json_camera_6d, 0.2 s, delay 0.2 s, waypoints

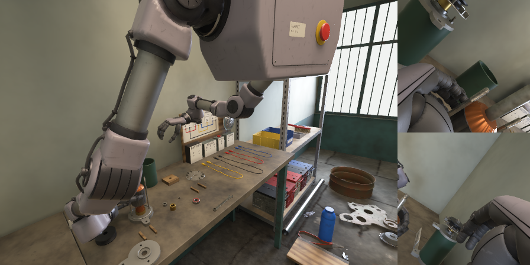R -165 31 973, -42 91 -3, -74 -37 -56, 36, tips 15 21 124, 23 73 126, 5 73 126, -13 73 122, -34 73 109. L -258 245 783, 73 -11 68, 68 2 -73, 58, tips 4 -9 123, 23 -80 125, 5 -84 125, -14 -86 122, -35 -78 109. Base. Camera 556, -6 -96 -29
{"right": {"position": [-0.165, 0.031, 0.973], "rotation": [0.521, 0.212, -0.827, -0.742, -0.367, -0.561], "gripper": 0.036, "thumb": [0.015, 0.021, 0.124], "index": [0.023, 0.073, 0.126], "middle": [0.005, 0.073, 0.126], "ring": [-0.013, 0.073, 0.122], "little": [-0.034, 0.073, 0.109]}, "left": {"position": [-0.258, 0.245, 0.783], "rotation": [-0.069, -0.994, -0.088, 0.684, 0.017, -0.729], "gripper": 0.058, "thumb": [0.004, -0.009, 0.123], "index": [0.023, -0.080, 0.125], "middle": [0.005, -0.084, 0.125], "ring": [-0.014, -0.086, 0.122], "little": [-0.035, -0.078, 0.109]}, "base": [0.000, 0.000, 0.000]}

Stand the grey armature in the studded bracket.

{"right": {"position": [-0.165, 0.031, 0.972], "rotation": [0.521, 0.213, -0.827, -0.742, -0.367, -0.561], "gripper": 0.037, "thumb": [0.015, 0.021, 0.124], "index": [0.022, 0.073, 0.126], "middle": [0.005, 0.074, 0.125], "ring": [-0.013, 0.073, 0.122], "little": [-0.033, 0.073, 0.109]}, "left": {"position": [-0.259, 0.247, 0.783], "rotation": [-0.066, -0.994, -0.083, 0.685, 0.015, -0.728], "gripper": 0.065, "thumb": [0.009, -0.007, 0.123], "index": [0.025, -0.087, 0.125], "middle": [0.005, -0.091, 0.125], "ring": [-0.015, -0.093, 0.122], "little": [-0.036, -0.085, 0.109]}, "base": [0.000, 0.000, 0.001]}
